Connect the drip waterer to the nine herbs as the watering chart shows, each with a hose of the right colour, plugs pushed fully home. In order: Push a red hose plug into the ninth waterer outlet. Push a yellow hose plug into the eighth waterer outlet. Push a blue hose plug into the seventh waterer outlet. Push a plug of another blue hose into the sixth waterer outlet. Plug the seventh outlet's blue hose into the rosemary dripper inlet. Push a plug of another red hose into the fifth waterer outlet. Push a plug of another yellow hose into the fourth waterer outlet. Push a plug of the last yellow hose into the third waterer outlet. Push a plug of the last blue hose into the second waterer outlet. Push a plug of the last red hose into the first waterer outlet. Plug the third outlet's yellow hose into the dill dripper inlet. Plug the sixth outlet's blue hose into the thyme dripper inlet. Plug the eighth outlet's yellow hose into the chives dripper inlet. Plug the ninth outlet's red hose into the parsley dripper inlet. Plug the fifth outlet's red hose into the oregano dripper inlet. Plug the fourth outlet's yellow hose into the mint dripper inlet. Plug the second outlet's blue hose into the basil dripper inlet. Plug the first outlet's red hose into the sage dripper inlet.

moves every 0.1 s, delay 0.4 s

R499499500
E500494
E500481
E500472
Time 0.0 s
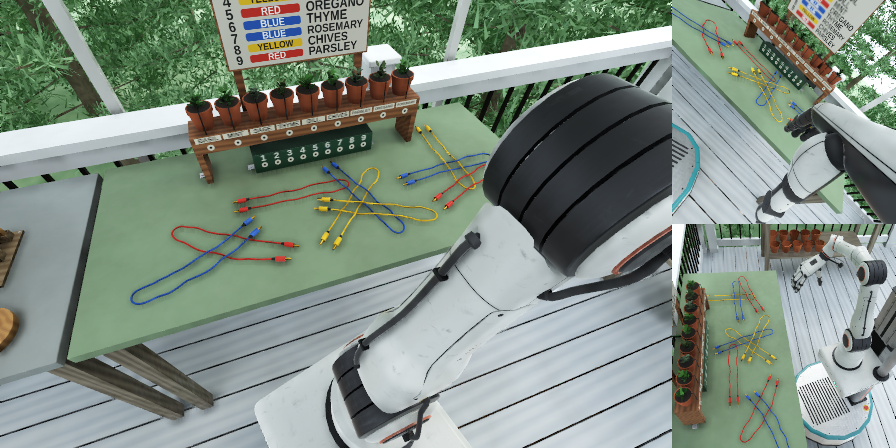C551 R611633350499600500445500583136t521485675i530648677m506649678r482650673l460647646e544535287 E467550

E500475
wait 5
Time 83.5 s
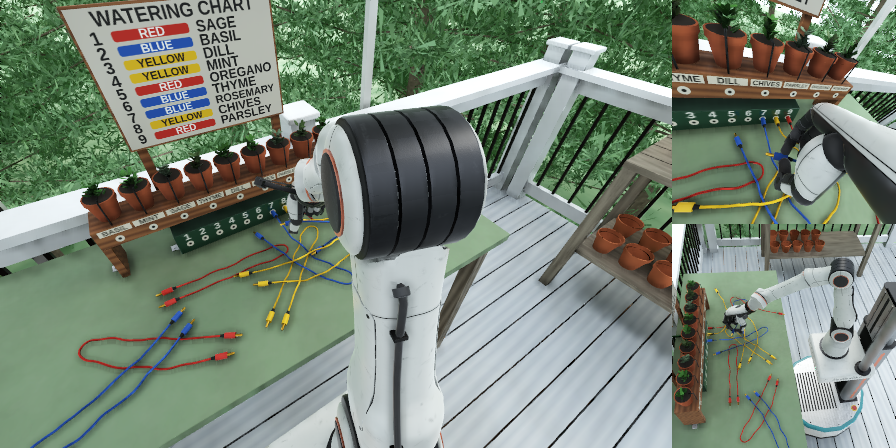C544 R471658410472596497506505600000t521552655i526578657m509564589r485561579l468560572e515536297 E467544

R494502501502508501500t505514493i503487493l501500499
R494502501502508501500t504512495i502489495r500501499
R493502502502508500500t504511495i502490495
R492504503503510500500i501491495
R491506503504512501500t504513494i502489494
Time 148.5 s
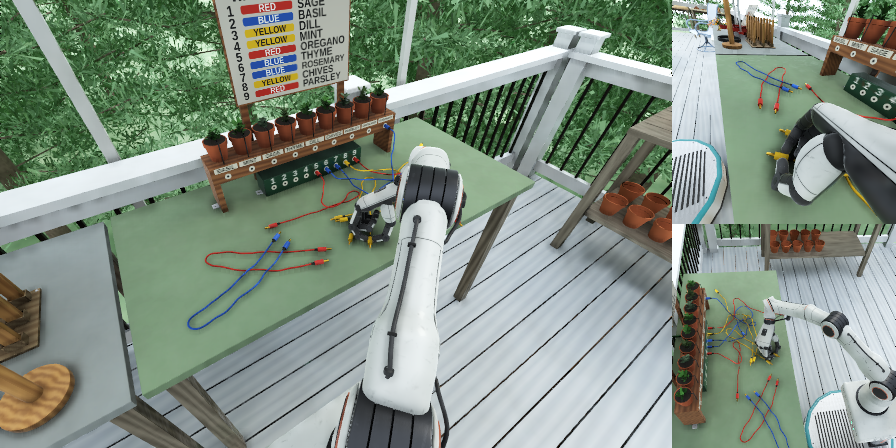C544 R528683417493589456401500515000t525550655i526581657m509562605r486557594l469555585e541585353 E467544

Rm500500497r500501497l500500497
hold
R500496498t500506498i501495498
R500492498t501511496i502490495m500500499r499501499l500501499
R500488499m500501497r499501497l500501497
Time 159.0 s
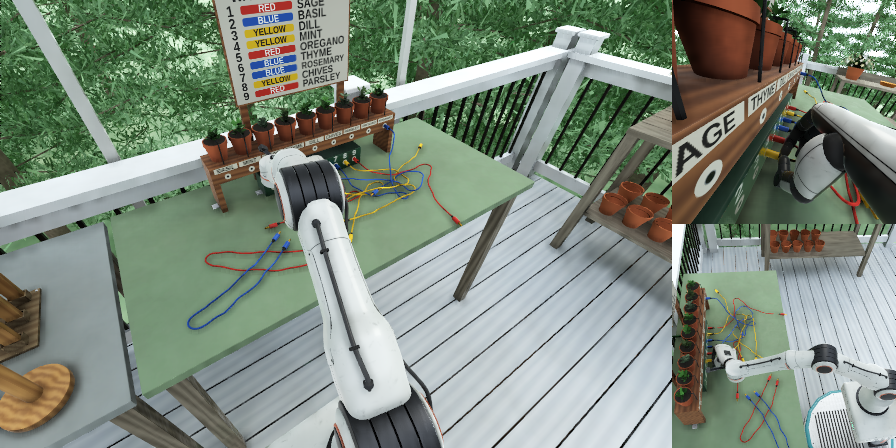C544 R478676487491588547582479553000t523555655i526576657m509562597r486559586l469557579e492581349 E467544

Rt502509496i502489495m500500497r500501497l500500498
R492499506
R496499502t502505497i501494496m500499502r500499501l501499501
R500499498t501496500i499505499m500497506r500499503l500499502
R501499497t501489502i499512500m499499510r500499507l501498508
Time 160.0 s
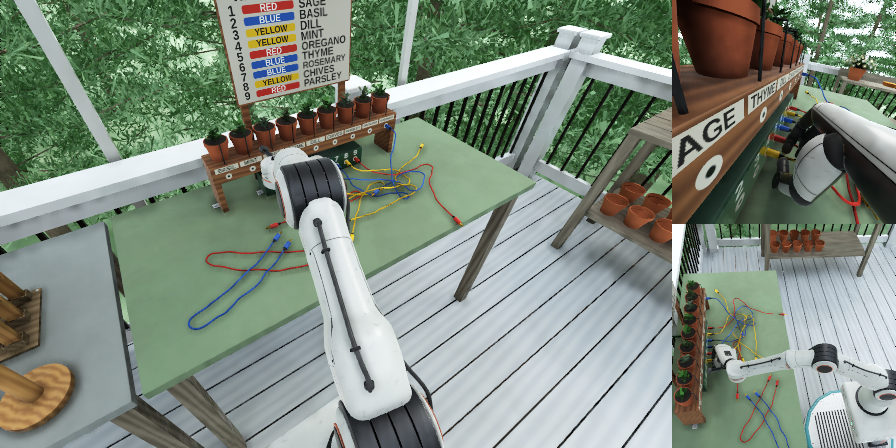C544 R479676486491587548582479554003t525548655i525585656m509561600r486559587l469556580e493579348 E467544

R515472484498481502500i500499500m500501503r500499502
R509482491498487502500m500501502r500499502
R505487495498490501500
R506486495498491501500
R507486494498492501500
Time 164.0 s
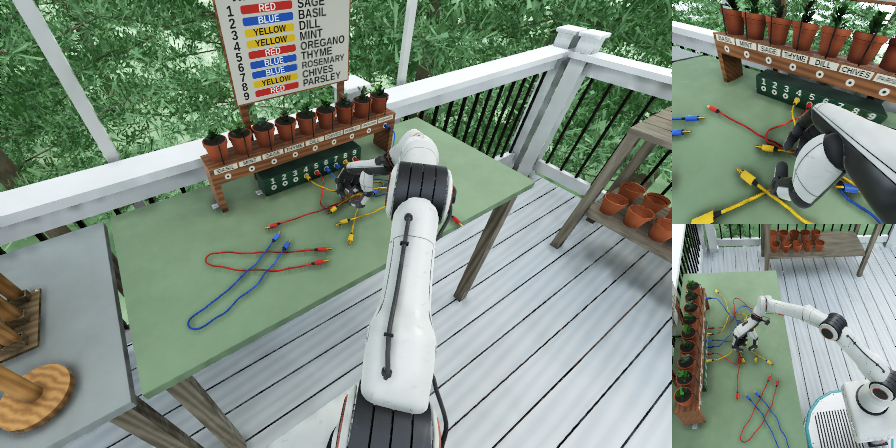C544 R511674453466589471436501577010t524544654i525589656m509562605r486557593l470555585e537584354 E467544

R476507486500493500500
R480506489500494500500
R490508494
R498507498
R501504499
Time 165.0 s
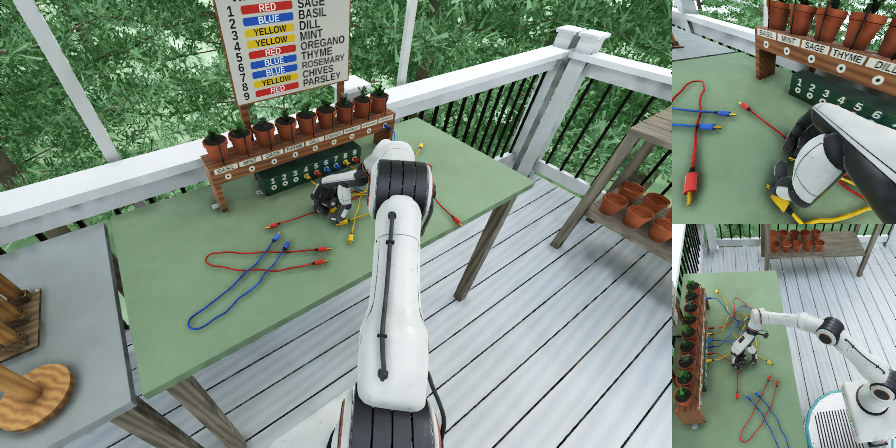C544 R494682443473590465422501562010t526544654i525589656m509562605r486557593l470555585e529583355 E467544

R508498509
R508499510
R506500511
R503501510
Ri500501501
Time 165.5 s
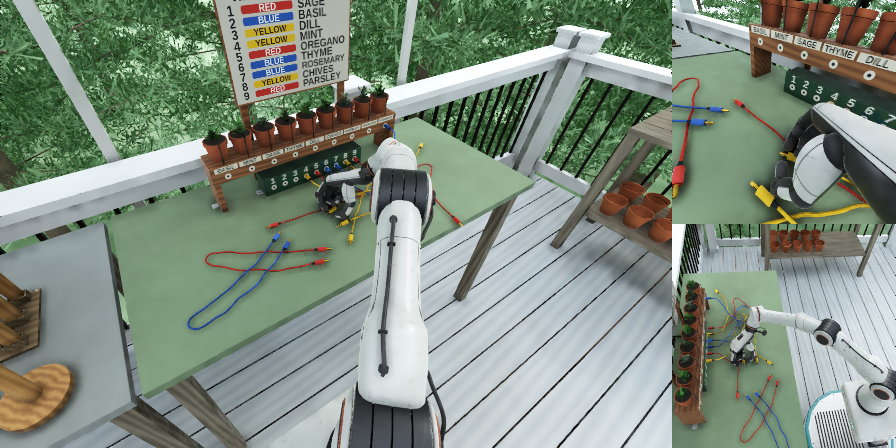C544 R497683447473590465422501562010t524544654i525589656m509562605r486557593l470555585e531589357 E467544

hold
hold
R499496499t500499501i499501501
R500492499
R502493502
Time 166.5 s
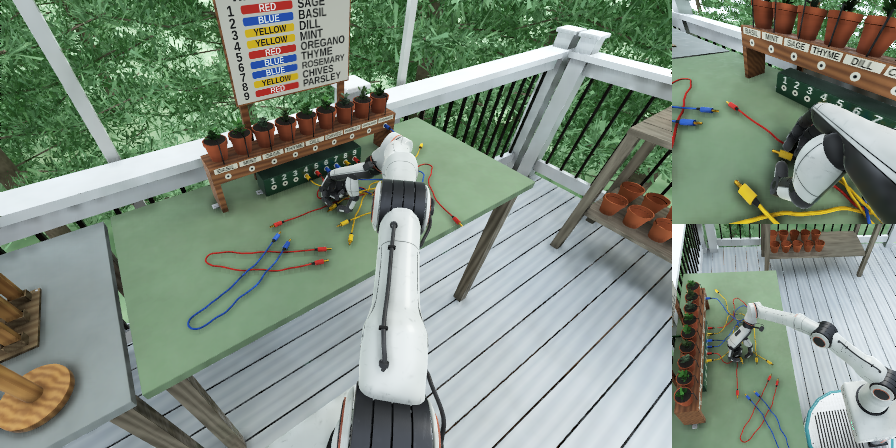C544 R500681454473590465422500562010t524544655i525589657m509562605r486557593l470555585e532597360 E467544

hold
hold
Rt500503500i500498501
Rt500505500i500496501
Ri500495500
Rt500503500i501494500
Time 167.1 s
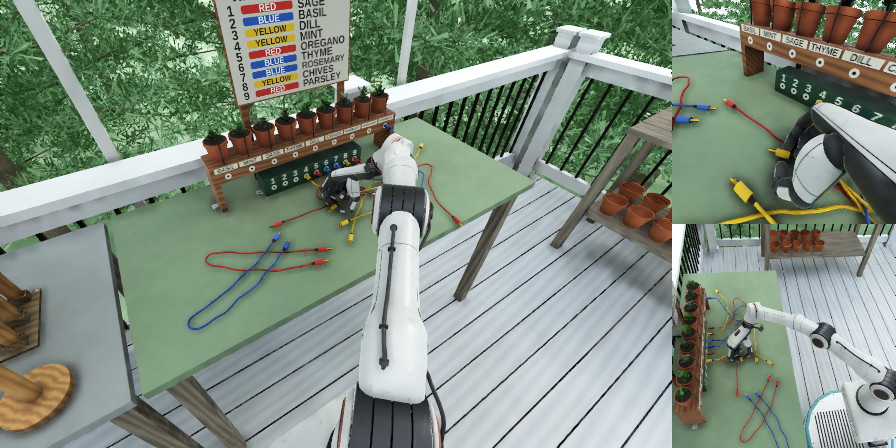C544 R501683454473590466422500562010t524544655i525589656m509562606r486557593l470555585e533600361 E467544

Rt500502500i501494500
Rt500503500i501495500
Rt500503500i500494500
Rt500500499i500498499
Rt500503498i500496498m500500498r500500499l500500498
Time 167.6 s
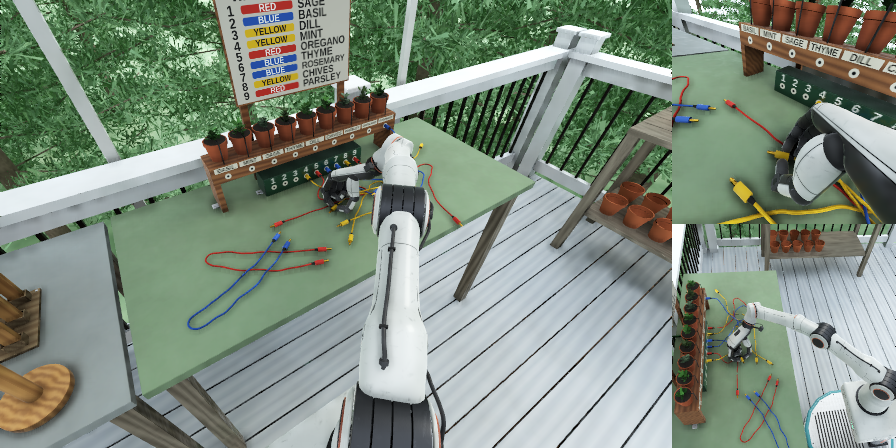C544 R501683454473590466422500562003t525549655i525585657m509562606r486557593l470555585e533600361 E467544

Rt500504498i501495497m500499495r500500496l501501496
hold
Rm500500495r500500496l501501496
Rm500500495r500500496l501501497
Rm500500496r500500496l500501497
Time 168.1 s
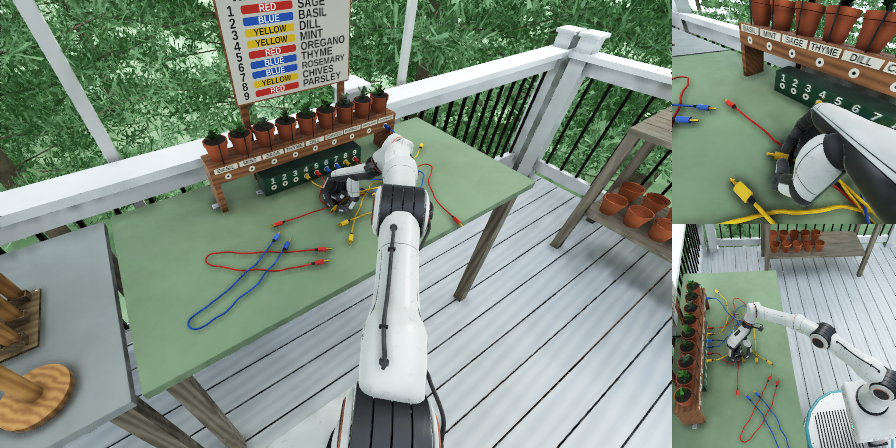C544 R501683454473590466422500562000t524550654i526581657m509562604r486557592l470555584e533600361 E467544

Rm500500496r500501496l500501497
R500500498t501506498i501494498m500501497l500501497
R500496498t501511495i502489495r499502498
R500491498t502517492i503484491m500501498r499502498
R500487498t502518491i503483490m500501497r499501498l500501498
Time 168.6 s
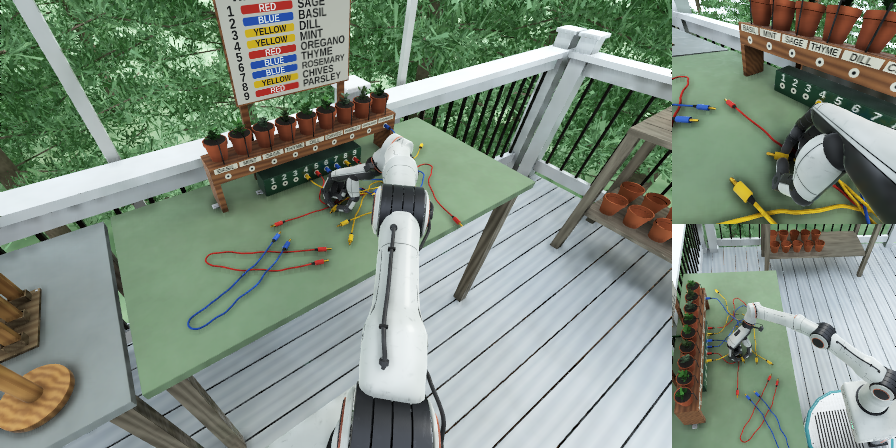C544 R501683454473590466422500562000t524550655i526580656m509561596r486558586l470557578e533600360 E467544

R500484499500501499500m500501497r500501497
R499479499500507497500l500501498
R498474499501513495500m500501498r500502498
R498470499502517494500
R496466499502521492500
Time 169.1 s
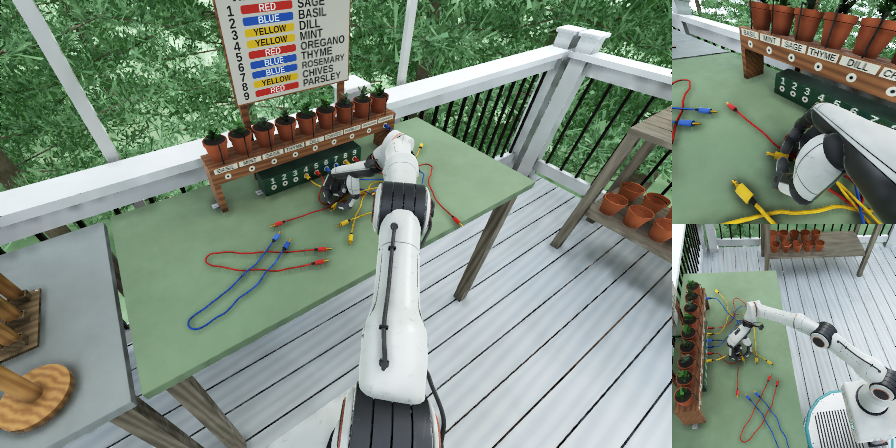C544 R501679454473590465422500562000t524552654i527579656m509563591r486560582l469559574e533598360 E467544

R494461500501524492500
R493458501501525492500
R492459502500526492500
R490460503500525494500
R487463505501524496500
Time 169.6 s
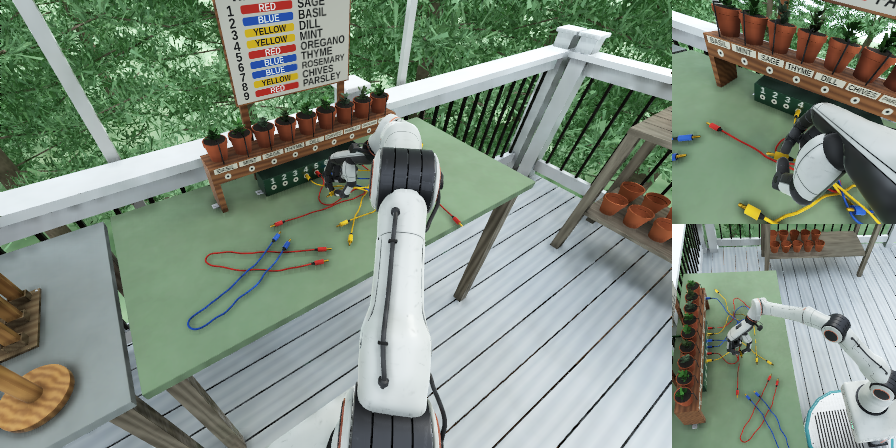C544 R500667455473593473441506581000t524552655i527579656m509564589r486561580l469560573e529575350 E467544

R482472507502523497500
R476480510502523498500
R476492511502520498500
R479505509503518499500
R481514508504518500500
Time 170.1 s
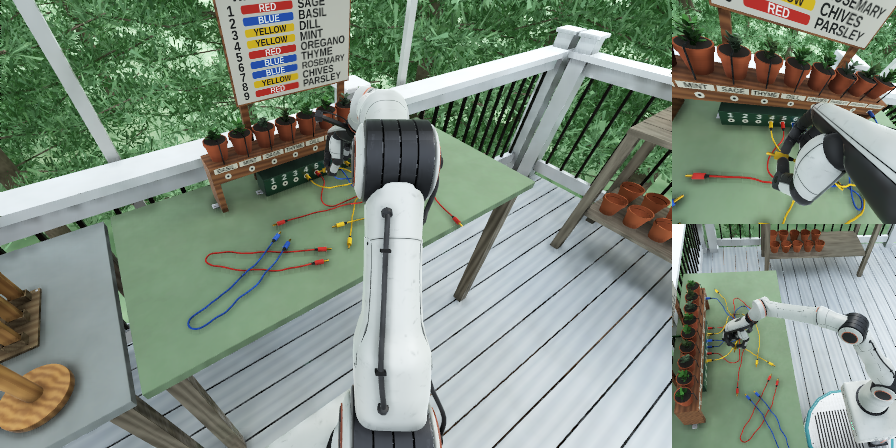C544 R494644458473595488492510599000t524552655i527579656m509564589r486561580l469560573e521555334 E467544

R485517506505517500500
R490519503506515500500
R493521501506514500500
R494521501505514500500
R495521501505514499500
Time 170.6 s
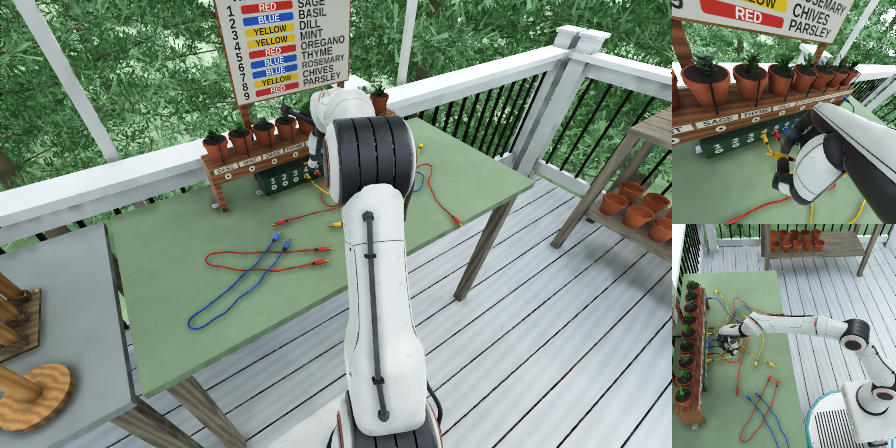C544 R483645465471596503529506596000t524552655i527579656m509564589r486561580l469560573e512553331 E467544

R495520501506514499500
R495520501506513499500
R495521501507514499500
R494525502508516498500
R493527504509517498500
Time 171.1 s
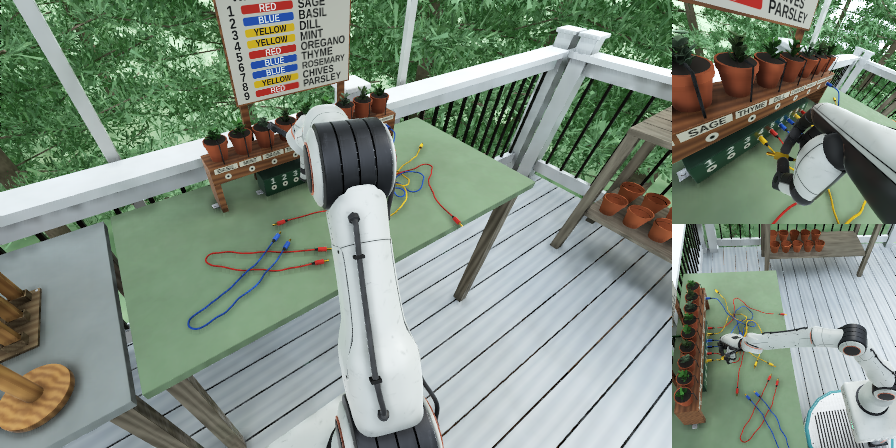C544 R480656467473594520553497585000t524552655i527579656m509564589r486561580l469560573e507554331 E467544

R490529510510517497500
R486532516509516497500
R489524514506510498500
R496511506503504498500
Ri502484491
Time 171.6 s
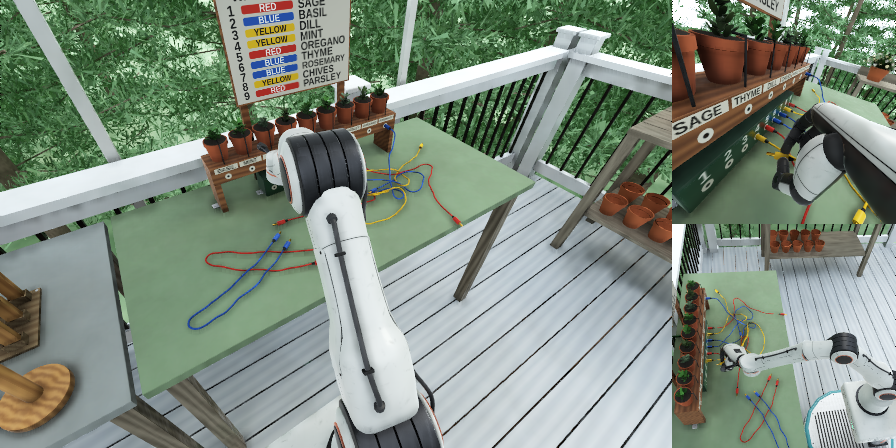C544 R477669469483590539575486565000t524552655i527579656m509564589r486561580l469560573e499561336 E467544

Rt502513494i501488494m500500499r499500499l500500499
Rt502508496i502492497r499501498
hold
Ri501492496
R501499500r500500501
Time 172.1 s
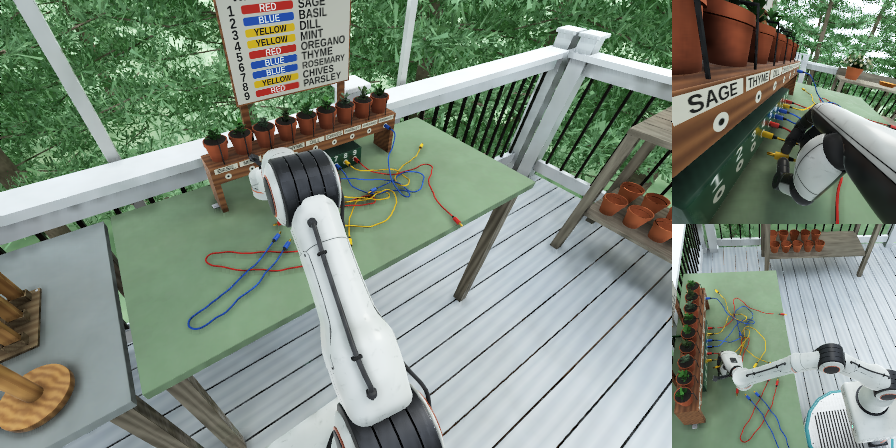C544 R474677474491588547581479554000t524552655i526579656m509564589r486561580l469560573e491573343 E467544

hold
hold
hold
hold
R496498506500506500500
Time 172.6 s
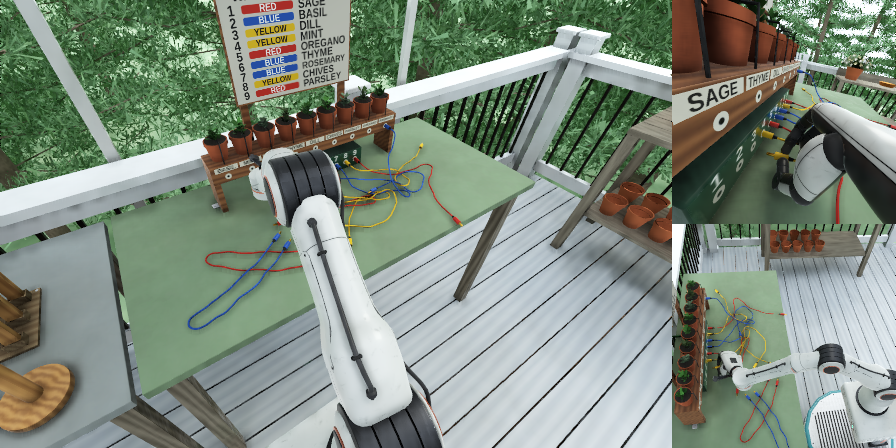C544 R474677474491588547581479554000t524551655i526579657m509564588r485562579l468560572e490573343 E467544

R493498512499511500500
R491500512499508500500t501509496i502491495m500500501
R493499509t501511495i502489494l501500501
R496498506t501513494i502488493
R497498504
R498499503
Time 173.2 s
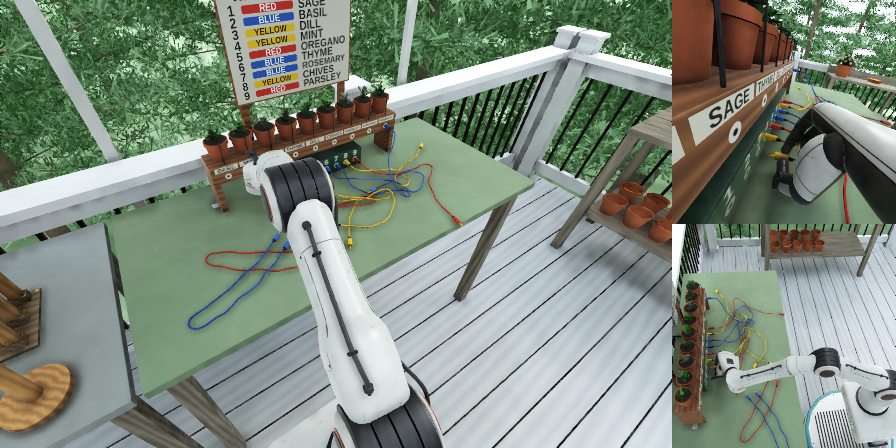C544 R472677477495588547585479548000t524551655i526579657m509564588r485562579l468560572e488578345 E467544

R498498503
R498498502
R498498502
R498498502t502511495i502490495r500500499
R498498503i502489494
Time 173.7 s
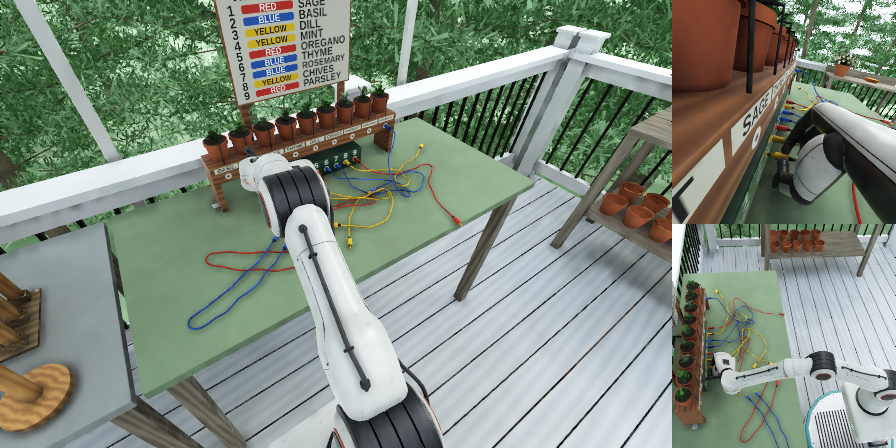C544 R470677481496588547587479546000t524551655i526579656m509564589r485562580l469560572e486583347 E467544

R497499503t503513493i503487493
R497499503t504515493i503486492
Rt503517492i503484491
Rt503518491
hold
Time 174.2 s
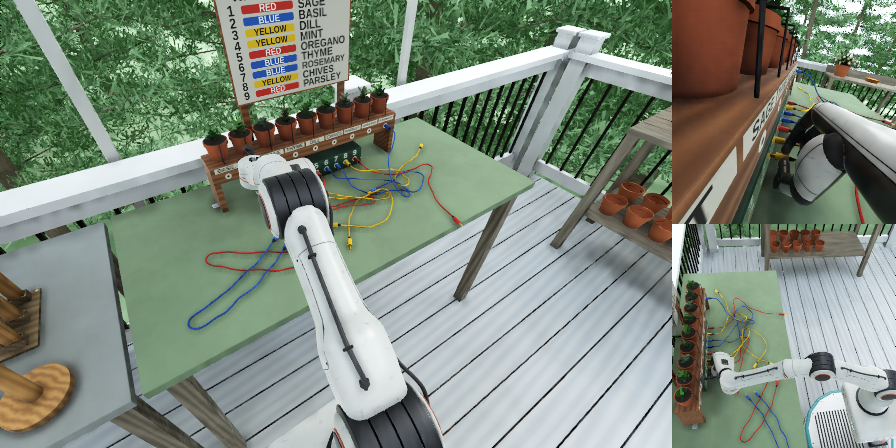C544 R469676482496588547587479546000t523551655i526579656m509564589r485562580l469560572e486585348 E467544

hold
R500499500t502509496i501491496
Rt500499500i500499500
Ri500501500
R501499499t500498500i500502500
R504499495500497500500t500498500i500502500
R507499491500494500500t500497500i500503500
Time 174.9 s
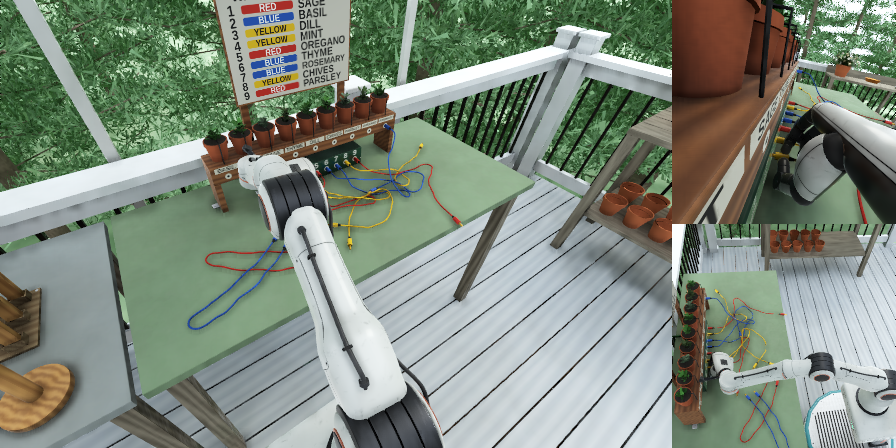C544 R468677483496588548587479546000t523552655i527579656m509564589r485562580l469560572e485585348 E467544

R509499489501494500500t500497500i500504500
R508500489501494500500t501499500i499504500m500498506r500497504l501497503
R504500492m500499508r500498504l500498504
R501499497i499501500m500500508r500497509l501498508
Rm500500508r500499506l501500505
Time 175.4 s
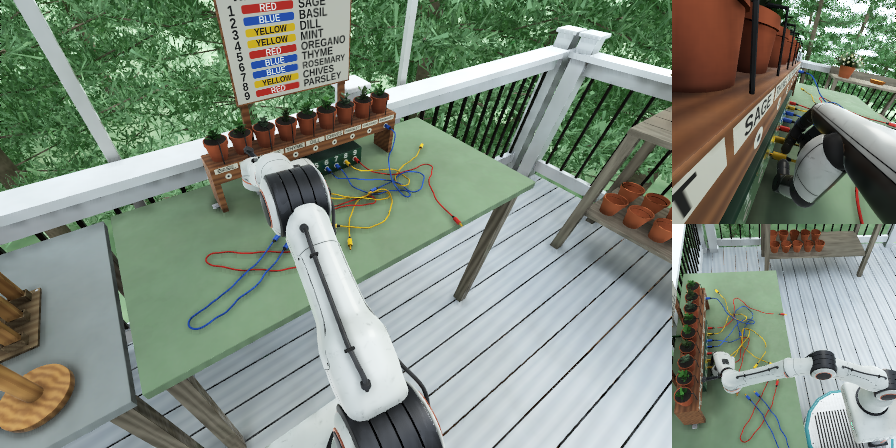C544 R470677481494588547584479550003t523548655i527582657m509564589r485562580l469560572e487581347 E467544

Rm500500503l501500503
Rm499500503r500500503l500500502
Rm499500503r500500503l500500502
Rr500500503l500500502
R500498498m500500503r500500502l501500502
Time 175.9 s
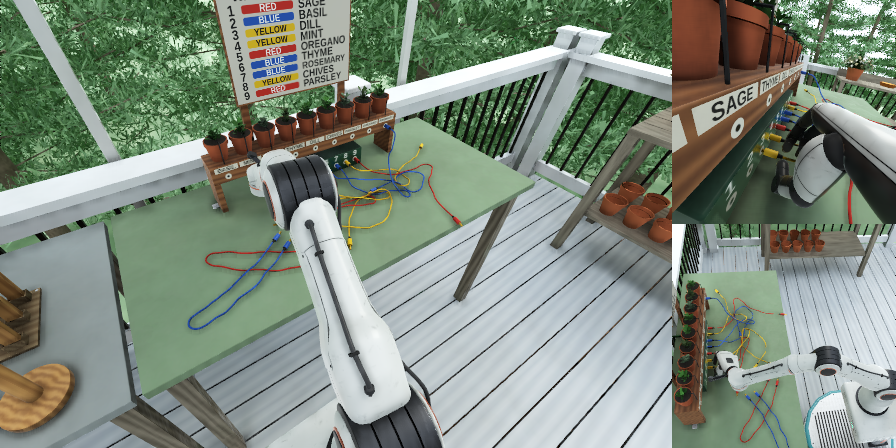C544 R471677478491587548581479554006t524547655i525586657m509563598r486558587l469557579e489576345 E467544

Rm500500502r500499502
Rl501499501
Rm500500501
Rl500499501
Rt500505500i500495500
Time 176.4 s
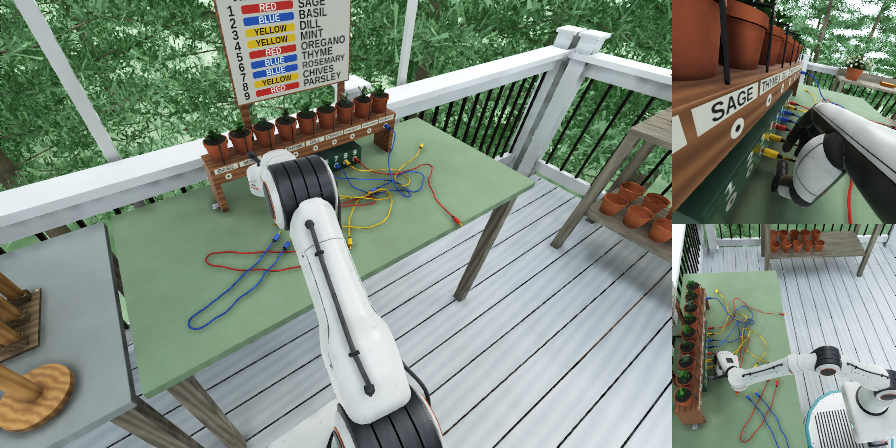C544 R471677478491588548581479554006t524547655i525586657m509562604r486558592l469557583e489576345 E467544

hold
Rt500504500i500495500l501500500
Rt501503500i501494500
hold
Rt500503500i501494500
Rt500504500
Rt500504500i500497499
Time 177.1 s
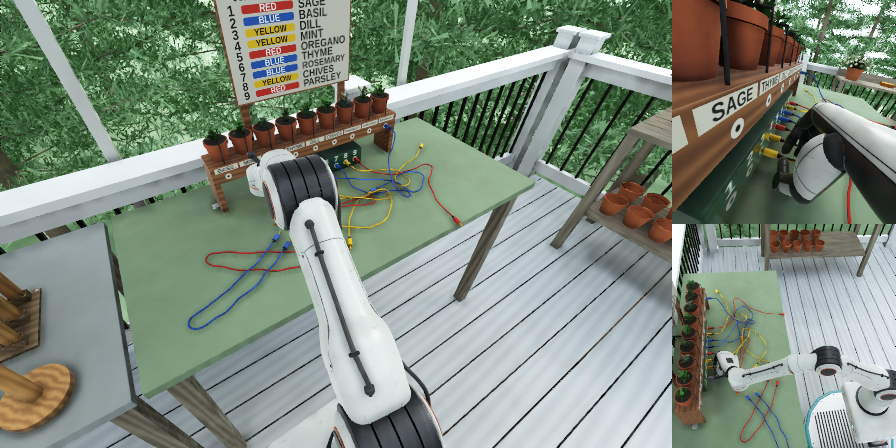C544 R471677478491588548581479554000t524552655i525582657m509562605r486557594l469555585e489576345 E467544

R500499500t500500499
R499499502t501504498i501494497m500500499r500500499l500500499
R496498503m500500496r500501497l500501497
R494497504t501505498m500500496r500500496
R492497505i501493497m500500496r500500496l501501496
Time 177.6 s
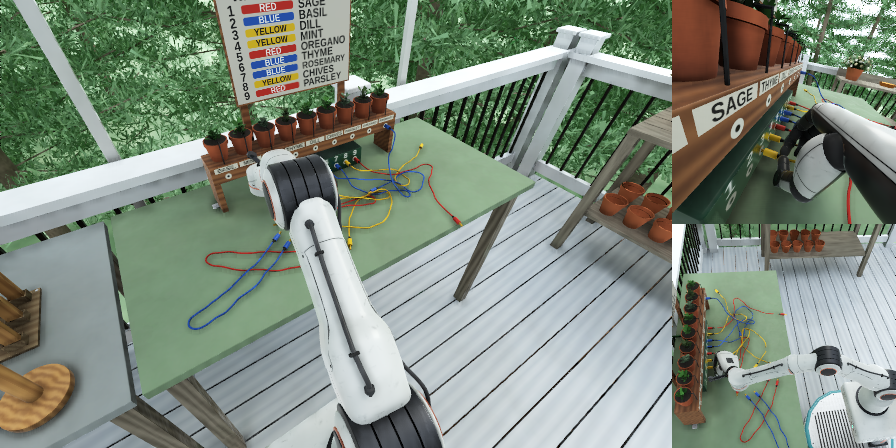C544 R471677478491588548582479554000t524556655i527576658m509562605r486557594l470555585e489576345 E467544

R491496506t502506497m500500496r500501496
R490495508i501492496m500500496l500501497
R490496509t502507497m500500496r500501497l500501497
R492498507t502508496i502491495m500501497r500501497
R492499506
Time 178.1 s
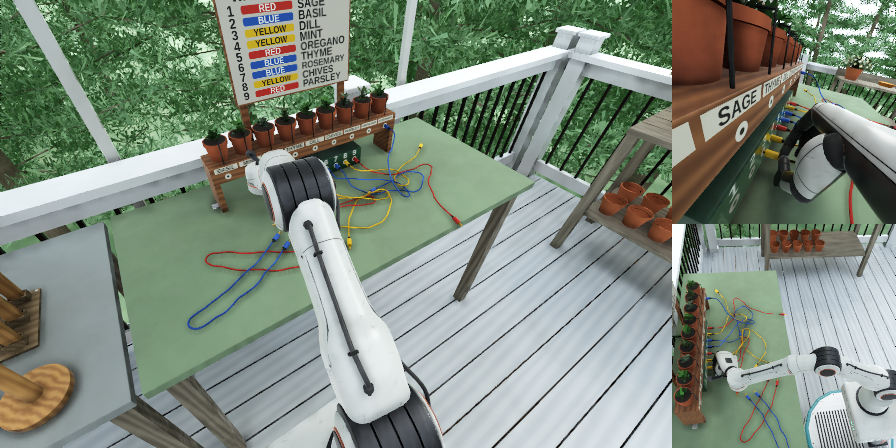C544 R470676479492588547582479553000t523555655i526576657m509562601r486557590l470556581e488578346 E467544

R492500506t502509496i502490495m500500498r499501497l500500498
Ri502489495m500500497
R492500506500498500500t502510495i502488494r500501498l500501498
hold
Rt502511495i502487494m500501498r500501498l501501498
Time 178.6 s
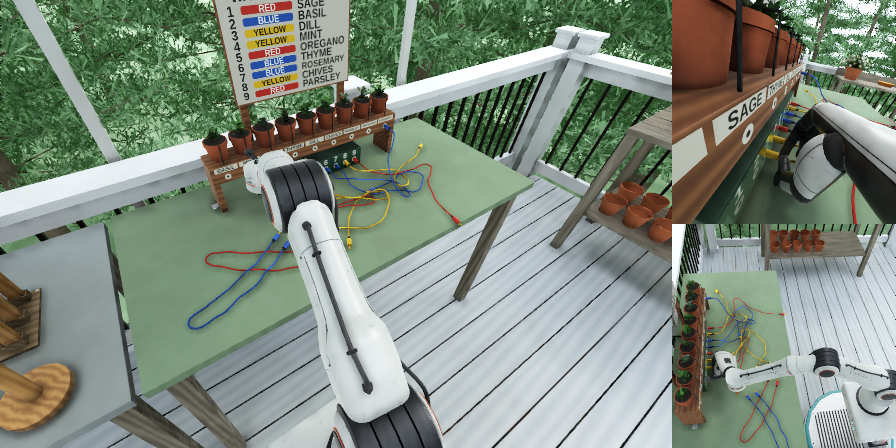C544 R469676481492588548582479553000t523555655i526576657m509563595r486559585l470558577e488579347 E467544

R494499504t502509495i502490494m500500499r500501499l501500500
R499499500t502501498i501499497m500498504r500499503l501498503
R501499498t501492501i499509499m500499506r500498506l502496506
R501499497t501488502i499512500m499499512r500498510l500498506
R502488495499501500500t500489501i498512501l500499504
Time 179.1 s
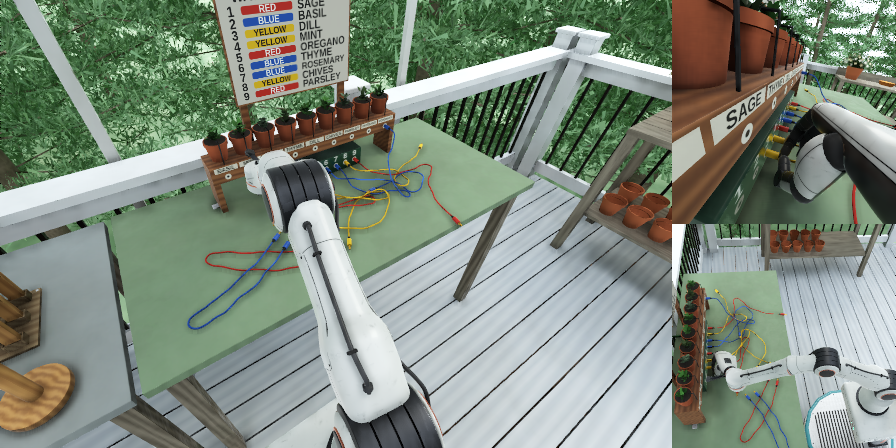C544 R469676481491587548582479553000t523555655i526576657m509563592r486560582l469559574e488579347 E467544

R503470491499504501500t500496499i499505500m500500506r500499506l500500502
R504457483499508501500l500500503
R505458473498511502500
R502460468498513503500l500500503
R496459467498514502500
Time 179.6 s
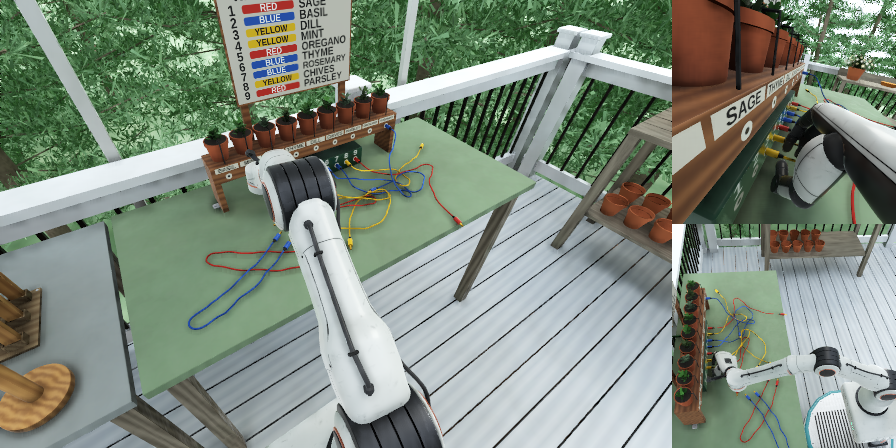C544 R470676479491588547582479554006t525546656i525586656m509561602r486558590l470556580e489576345 E467544

R489461466498515502500l501500501
R486466463497514502500
R484473458498514503500
R483484454498515503500
R481493452498514502500
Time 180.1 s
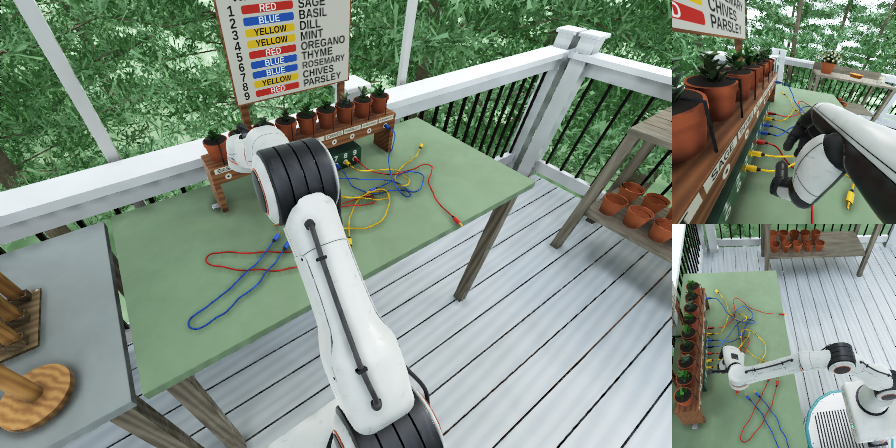C544 R471654467496588548591483538010t525544654i525590656m509561605r486557594l469556584e489563334 E467544

R480498451498514503500
R481504451498514503500
R482511452498514503500
R483521456499515503500
R486532462499515503500
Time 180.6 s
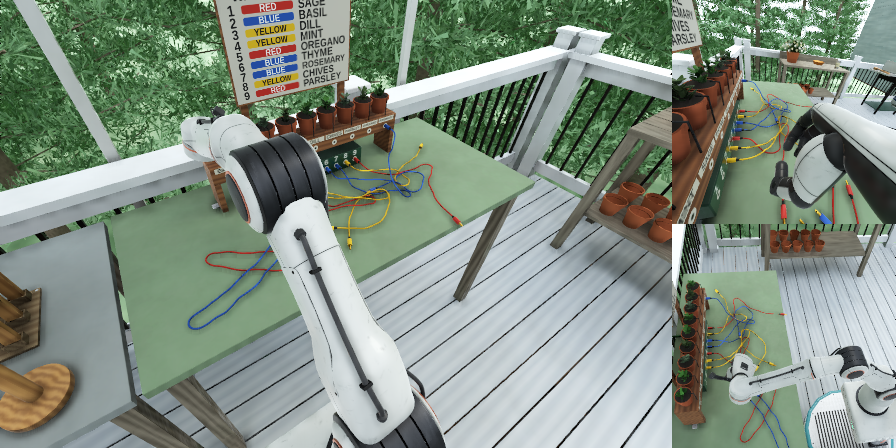C544 R463639443505589546599489510010t525544654i525590656m509561605r486557594l470556585e485557324 E467544

R488540467499514503500
R489543471499514503500
R491545476499513503500
R495548484499510503500
R498540490499506502500
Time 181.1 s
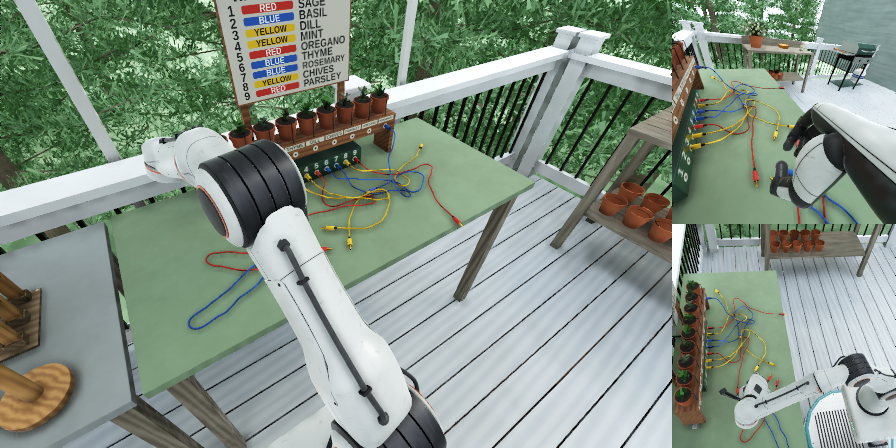C544 R453648418512589544599495484010t525544654i525590656m509561605r486557594l470556585e479558320 E467544

R500518496
R501503498499501501500
hold
hold
hold
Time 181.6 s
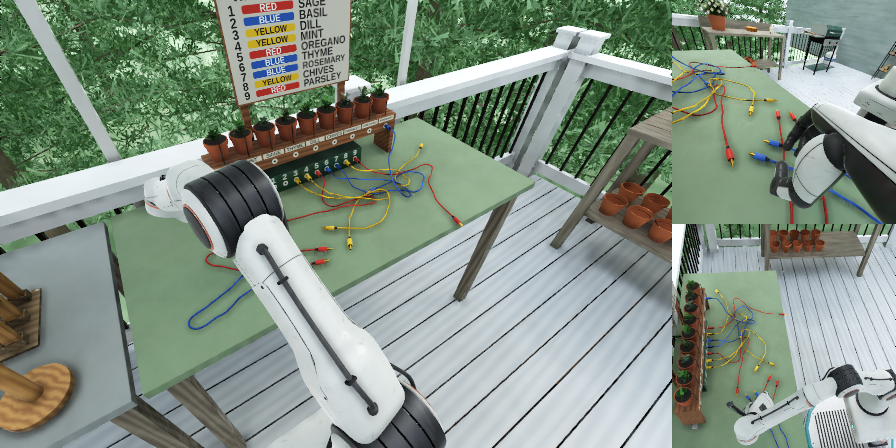C544 R450670407517590541593499464010t525544654i525590656m509561605r486557594l470556585e471567324 E467544

hold
R502500500
hold
hold
hold
R506504510500499500500
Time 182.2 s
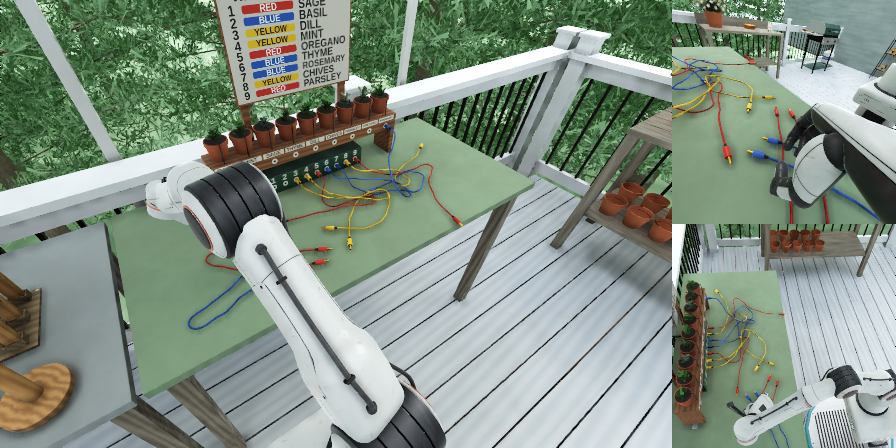C544 R449673407517590540593499463010t525544654i525590656m509561605r486557594l470556585e471568325 E467544

R512509521500498500500
R515511526500498500500
R513509523501498501500
R508509513
R502508504
R500506500
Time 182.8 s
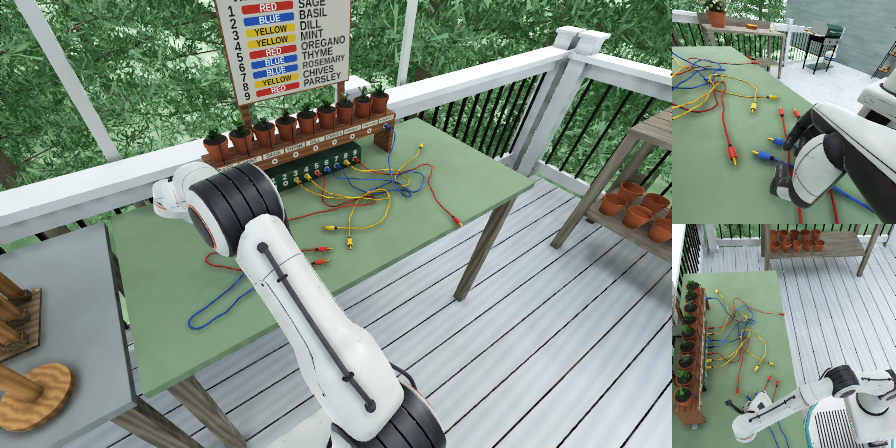C544 R452675412517590540593499464010t525544654i525590656m509561605r486557594l470556585e471570327 E467544

hold
R498500500500497500500
R495501501500495500500
R493502501500495500500
R494503501500495500500
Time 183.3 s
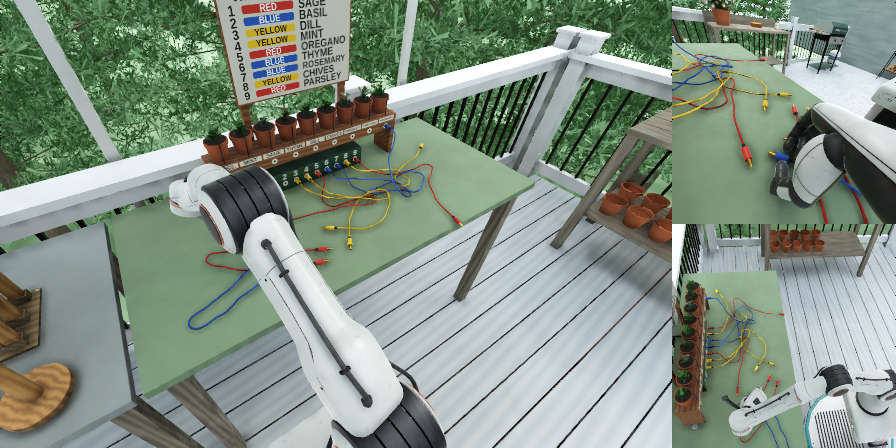C544 R455680418515590541594500466010t525544654i525590656m509561605r486557594l470556585e472573331 E467544

R497503501
R500503500
R501502499
hold
Ri500499501
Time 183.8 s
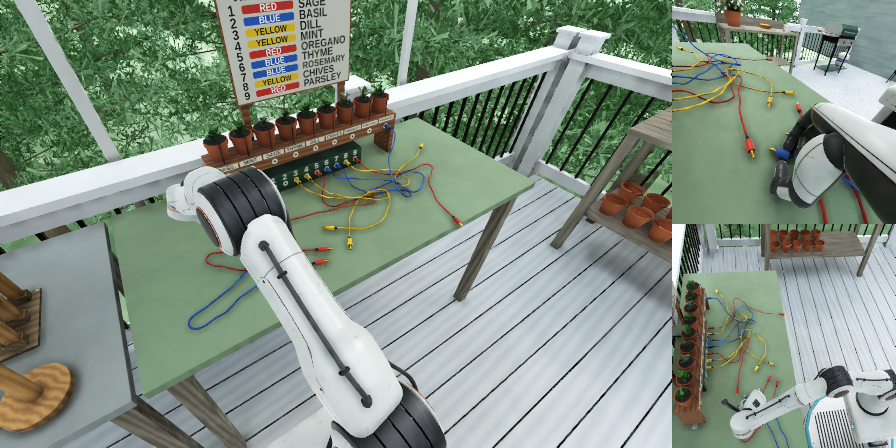C544 R452682419513590542596499473010t525544654i525590656m509561605r486557594l470556585e471573330 E467544

hold
hold
Rt500504500i501495500
R501501500
Rt499504500i500495500
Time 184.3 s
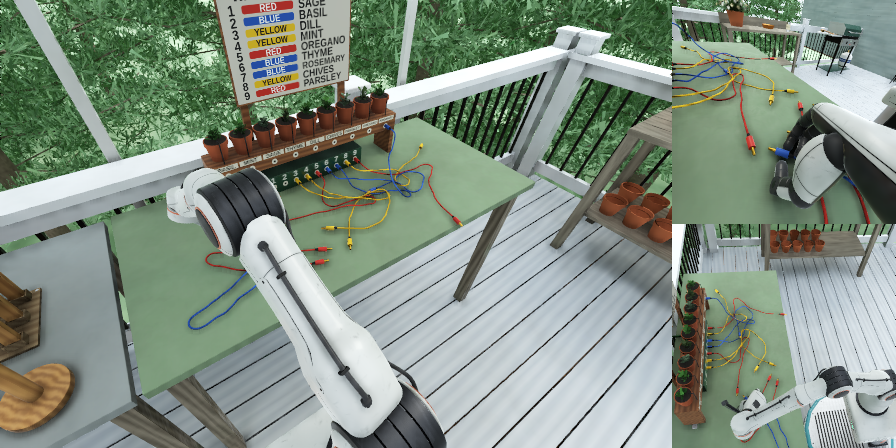C544 R452683419512590542596499474010t525544654i525589656m509561605r486557594l470556585e470574330 E467544

Ri500495500
Rt499502500i500495500
Rt500503500i501495500
Rt500499500i500499500r500500499
Rt500502499i500498498m500500498r500501497l500500497
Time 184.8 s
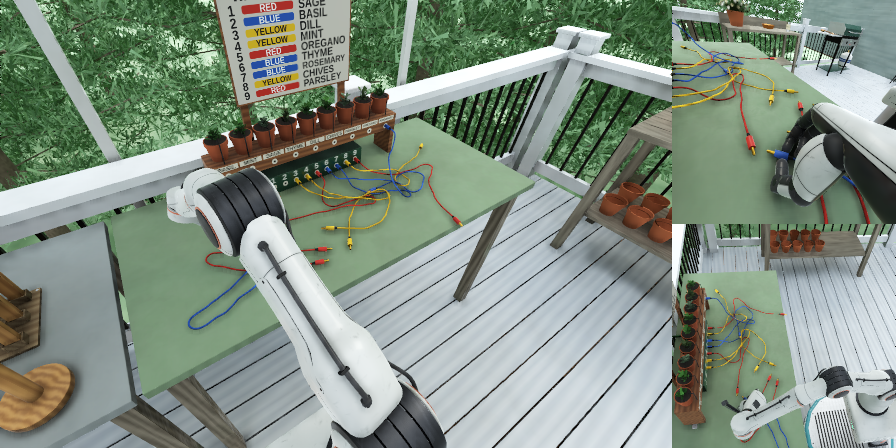C544 R452683419512590542596499474003t525548654i526584656m509561605r486557594l470556585e470574331 E467544

Rt500503499i500498498m500500495r500500496l501500496
R501497500t501508497i502493496r500500496
R501492499t501513494i502488493m500500495r500500496l501501496
R501487499i502488494m500500496r500500496
R501485499t501507497i501493497m500500496r499500496l500501497
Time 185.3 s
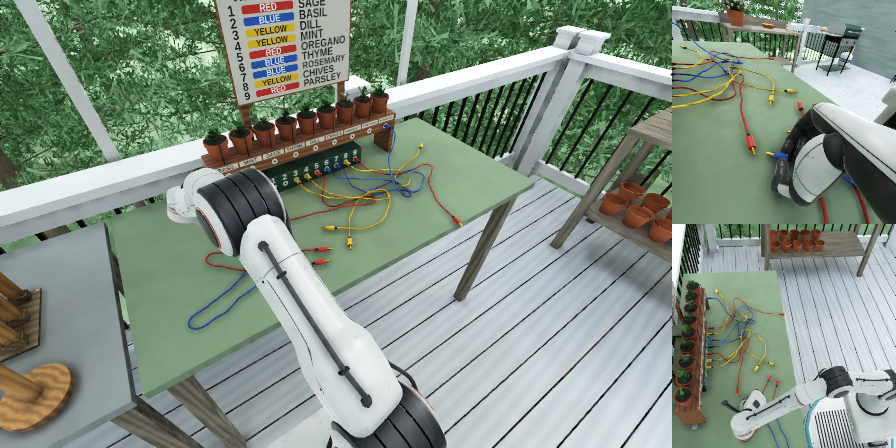C544 R452683419512590542596499474001t525549654i526580656m509562604r486557593l470556584e471574331 E467544

R502475502500499500500t501505498i501495498m500500496r499501496l500501497
R503461505500496499500m500500496r500501496l500501497
R505452509500492498500t501507497i501494497m500500496r500501496l500501497
R507452513500489497500t501509496i501492496m500501496r500501497l500501497
R508453516500487496500t501510495i502490495r499502498
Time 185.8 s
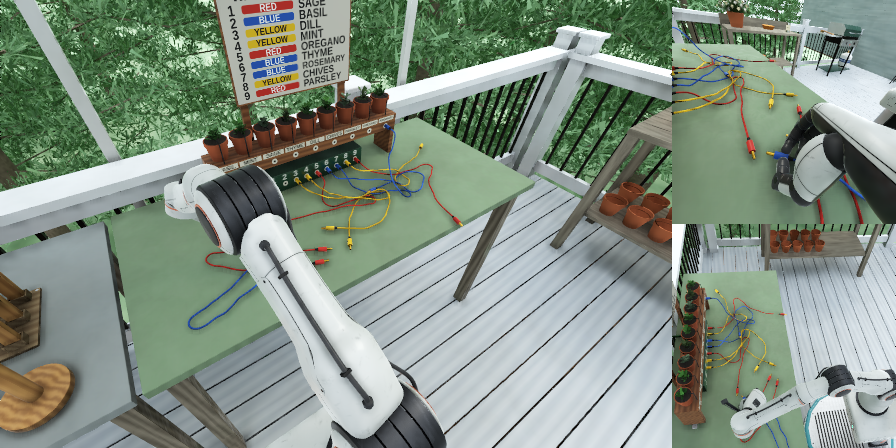C544 R452678419512590542596499474000t525551653i526579656m509562596r486557586l470557578e472571329 E467544

R509453518500486496500t501512495i502489494m500502498r499502498l500501498
R511459523501486496500t502514494i503487493
R514468531501487496500t502515493i503487492r500502499
R517481539501487496500
R518494543502487497500t502517492i502484492
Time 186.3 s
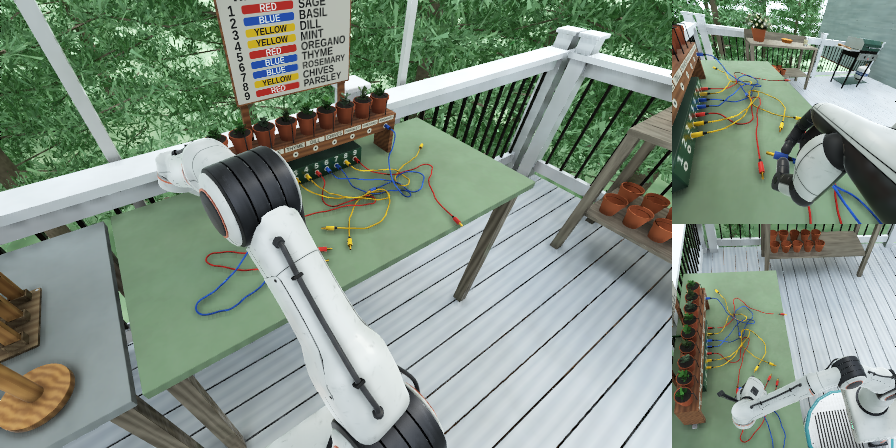C544 R454654425508590543599496491000t525551653i526579656m509563590r486559581l469559573e479560323 E467544

R518508542502486497500
R516522536502486497500
R513535529503486497500
R509542521503486497500
R507546516503486498500
